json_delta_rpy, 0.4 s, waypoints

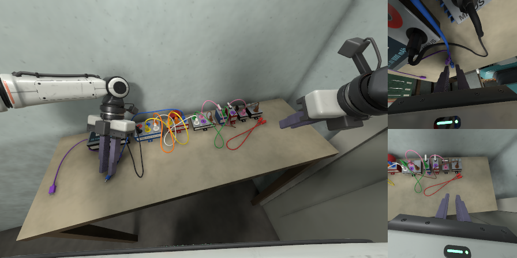R 410 -289 1036, 47 0 -88, 0 -100 0, 21. L 350 264 909, -65 19 -73, -28 -96 0, 21. Base. Head -2 50. Camera 147 -3 1337, 65 -3 -76, -4 -100 0

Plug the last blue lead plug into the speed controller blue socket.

{"right": {"position": {"x": 0.1, "y": -0.2, "z": -0.2}}, "left": {"position": {"x": -2.3, "y": 0.5, "z": -11.3}, "rotation": {"roll": 0.0, "pitch": 0.0, "yaw": 0.2}}}
